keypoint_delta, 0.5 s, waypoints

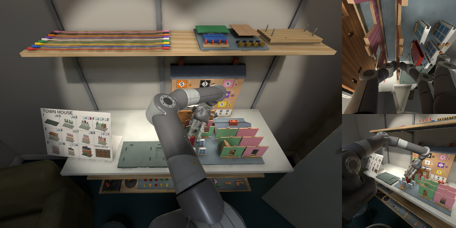R 130 769 670, -41 91 -7, 1 -7 -100, 0, tips 0 -14 175, 30 105 172, 0 9 177, -30 103 173. Base. Camera 889, 0 70 72, 100 0 0

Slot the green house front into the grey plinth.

R447452491500499504500499495t500521490i500503498m500468481r500505497 B500500500
